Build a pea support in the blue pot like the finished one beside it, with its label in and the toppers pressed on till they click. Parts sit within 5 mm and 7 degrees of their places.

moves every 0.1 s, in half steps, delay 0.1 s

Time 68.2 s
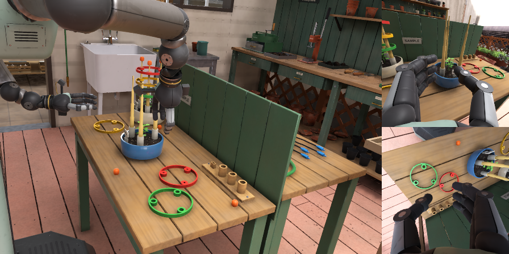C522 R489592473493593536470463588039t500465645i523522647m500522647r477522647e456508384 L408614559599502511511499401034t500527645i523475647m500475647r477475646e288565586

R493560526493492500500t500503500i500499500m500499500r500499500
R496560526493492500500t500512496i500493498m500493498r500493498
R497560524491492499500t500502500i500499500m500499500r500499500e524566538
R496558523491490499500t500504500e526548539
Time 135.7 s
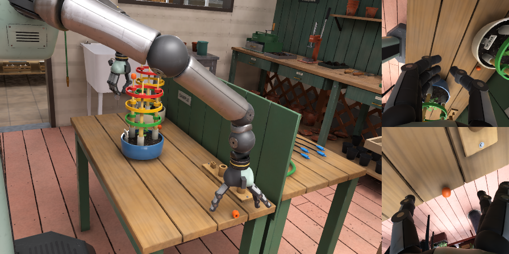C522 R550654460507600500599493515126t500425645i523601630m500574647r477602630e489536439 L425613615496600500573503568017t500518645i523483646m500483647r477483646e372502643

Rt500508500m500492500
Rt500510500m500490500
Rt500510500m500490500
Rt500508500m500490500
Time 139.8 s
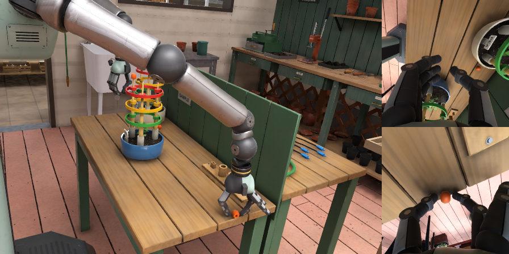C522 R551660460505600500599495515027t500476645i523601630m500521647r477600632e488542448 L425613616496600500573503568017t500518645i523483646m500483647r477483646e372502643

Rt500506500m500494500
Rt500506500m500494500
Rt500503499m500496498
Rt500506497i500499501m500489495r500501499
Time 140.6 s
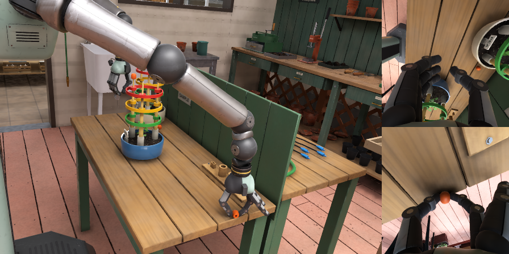C522 R551660460505600500599495515016t500482645i523598633m500515646r477594636e488542448 L425613616496600500573504568017t500518645i523483646m500483647r477483646e372502643

Ri500494504r500498501
Ri500495503
R496494500i500494504r500496502
R496478500502498501500i500494504r500495503
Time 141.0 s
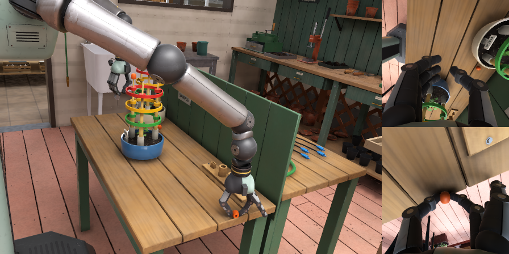C522 R551660460505600500599495515016t500482644i523590639m500515646r477589639e488542448 L425613616496600500573503568017t500518645i523483646m500483647r477483646e372502643

R492460502507498504500i500495503r500494503
R475444515516496512500i500498501r500495503e509456461
R454438533525494517500
R439436547530492520500i500499500r500496502
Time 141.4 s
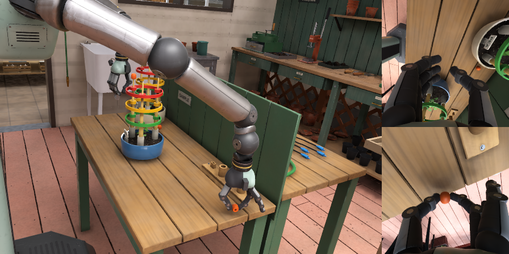C522 R549653462501600506599498516016t500482644i523584643m500515646r477583643e489536441 L426613616496600500573504568017t500518645i523483646m500483647r477483646e372502643

R429440555530490520500r500498501
R426442561528490519500i500498501
R427442563528490519500i500497501r500499500
R427442563529490518500
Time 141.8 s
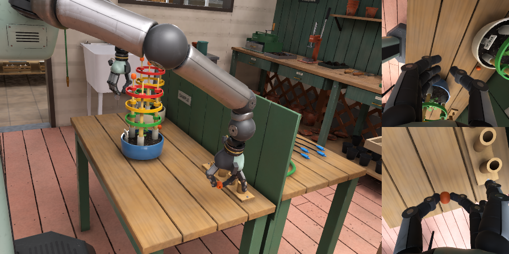C522 R535640474486596526597507523016t500482644i523583643m500515646r477581644e488528428 L425613615496600500573503568017t500518645i523483646m500483647r477483646e372502643

R426444565529490518500e489486472
R427444563529490518500i500497501r500498501e490490478
R428442566532490517500e492496479
R431444564530488516500
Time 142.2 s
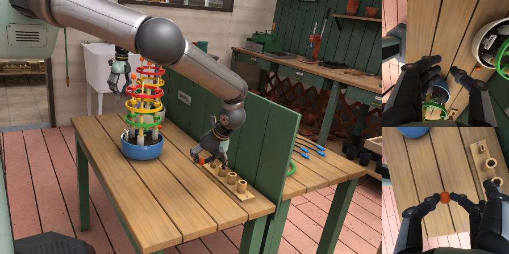C522 R520628488473586544594513533016t500482644i523579644m500515646r477579645e485525420 L425613615496600500573504568017t500518645i523483646m500483647r477483646e372501643

R433442565531488514500
R432440566533488515500
R433438565533488515500
R438436565534488513500
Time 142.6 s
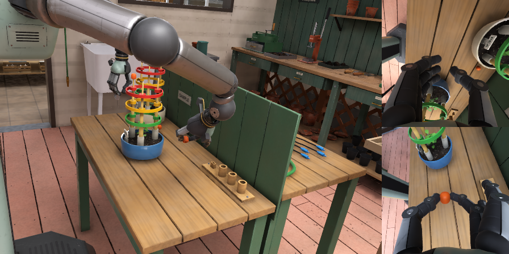C522 R505616503460570559589515543016t500482644i523578645m500515646r477578645e483525416 L425613615496600500573504568017t500518645i523483646m500483647r477483646e372502643

R439436563534488513500
R439434563536486514500e499512506
R439434563534486513500e501514510
R438434561534488513500e500514507
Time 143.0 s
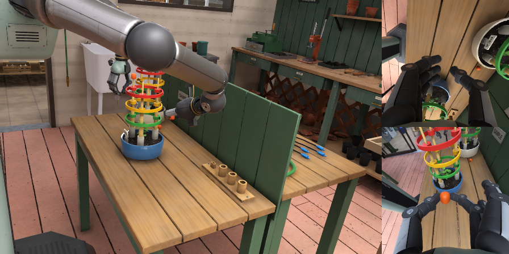C522 R492601517447549570583511555016t500482644i523578645m500515646r477578645e482528415 L425613615496600500573504568017t500518645i523483646m500483647r477483646e372501643

R438432561534488513500e500524512
R436432560532488512500e500530516
R434438559531490514500e500530519
R434444556527492516500
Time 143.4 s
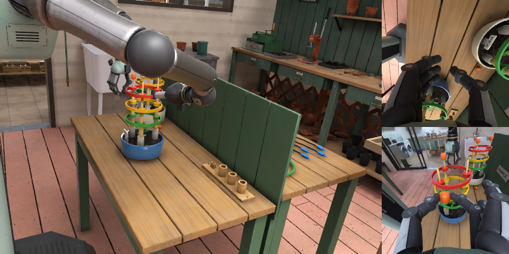C522 R478586531437526573577504564016t500482644i523578645m500515646r477578645e481532417 L425613616496600500573503568017t500518645i523483646m500483647r477483646e372501643

R438456549523492516500
R453474535518494513500
R468488523513496510500
R481496512509498505500
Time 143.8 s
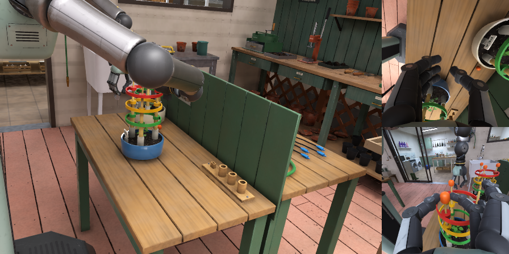C522 R466576542431506572572501569016t500482644i523578645m500515646r477578645e481539421 L425613616496600500573504568017t500518645i523483646m500483647r477483646e372502643

R490498505
R495498501502500501500
hold
hold
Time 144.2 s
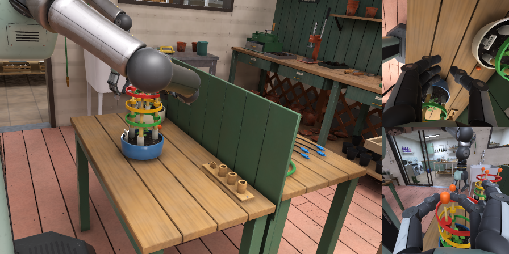C522 R463576544430501572572500570016t500482644i523578645m500515646r477578645e481541422 L425613616496600500573504568017t500518645i523483646m500483647r477483646e372501643

hold
hold
hold
R498500499
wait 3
R498502499
R499506497
